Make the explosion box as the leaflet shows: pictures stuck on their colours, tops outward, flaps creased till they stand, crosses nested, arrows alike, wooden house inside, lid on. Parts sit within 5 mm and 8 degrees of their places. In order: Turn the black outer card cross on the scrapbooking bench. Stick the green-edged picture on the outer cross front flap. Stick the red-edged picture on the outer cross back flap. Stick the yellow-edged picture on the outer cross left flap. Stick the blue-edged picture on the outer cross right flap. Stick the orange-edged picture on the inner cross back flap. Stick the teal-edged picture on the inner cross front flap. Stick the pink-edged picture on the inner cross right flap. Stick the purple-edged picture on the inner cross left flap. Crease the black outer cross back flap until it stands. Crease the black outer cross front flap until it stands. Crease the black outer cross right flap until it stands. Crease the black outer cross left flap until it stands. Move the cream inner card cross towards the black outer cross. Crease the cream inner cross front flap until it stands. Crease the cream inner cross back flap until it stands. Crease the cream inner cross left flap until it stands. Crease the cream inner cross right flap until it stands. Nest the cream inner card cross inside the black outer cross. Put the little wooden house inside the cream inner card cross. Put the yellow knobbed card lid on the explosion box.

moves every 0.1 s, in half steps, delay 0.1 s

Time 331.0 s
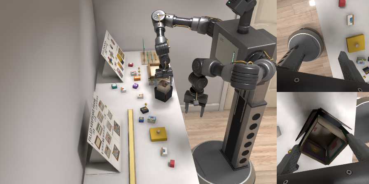C537 R541808670501600501599499516096e534704720 L569760537500600500409500541069e605670492

R500528500
R500524500
R500524500
R501526498
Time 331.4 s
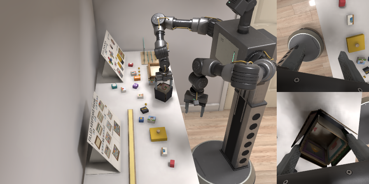C537 R541815670501600501599499516096e534709719 L569760537500600500409500541069e605670492

R501528498e502530501
R500526500e504532507
R500516500
R500504500499498502510
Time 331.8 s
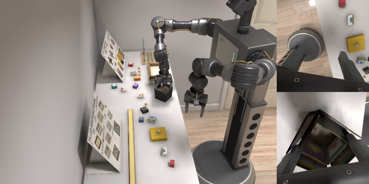C537 R540820670500600500599500516096e534715719 L569760537500600500409500541069e605670492

R502502501500498500506
R502502501501500498500
hold
hold
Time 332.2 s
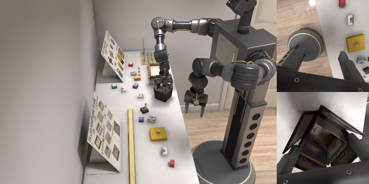C537 R541820670500600501599500517102e534716719 L569760537500600500409500541069e605670492

hold
R500496500
R500480500
R500464500
R500472500
